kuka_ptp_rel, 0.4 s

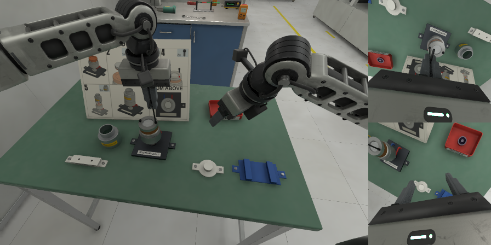R joints 49 56 -46 131 -118 91 39, 412 -194 181, 40 15 -91, 37 -93 1, 78. L joints 90 10 -86 76 -91 93 -127, 484 -4 195, 1 -1 -100, 23 97 0, 3. Torso joints 477. Base. Head -12 47. Camera 118 -16 500, 67 -14 -73, -21 -98 0

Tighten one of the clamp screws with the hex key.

R: PTP_REL {A1 0.00, A2 0.02, A3 0.01, A4 0.09, A5 -0.01, A6 0.03, A7 0.06}
L: PTP_REL {A1 0.41, A2 0.09, A3 0.20, A4 0.02, A5 0.60, A6 0.13, A7 -27.16}
L: GRIP(0.0)
